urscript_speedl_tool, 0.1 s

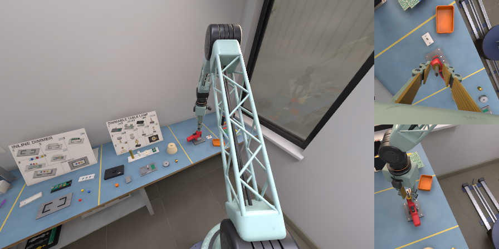R 115 704 915, 0 100 0, -20 0 -98, 42. Camera 866, 0 59 81, 100 0 0

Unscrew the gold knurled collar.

speedl(in_tool([0.000, 0.000, 0.000, 0.00, 0.00, 0.00]), a=5)
rq_move(252)
